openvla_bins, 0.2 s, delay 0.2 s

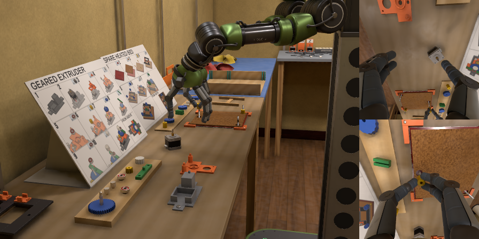R 70 -62 1566, 9 96 27, 98 -3 -21, 4, tips 0 -10 145, 12 11 146, -12 10 146. L 25 -13 1208, 2 96 28, -92 -9 38, 94, tips 0 56 146, 12 -54 147, -12 -55 147. Base. Camera 444, -2 -96 -28

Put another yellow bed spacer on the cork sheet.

128 132 129 128 128 128 0 128 128 128 128 128 128 128 128 128 128 128 128 128 128 128 190 128 128 128 128 128 128 128 128 128 128 128 128
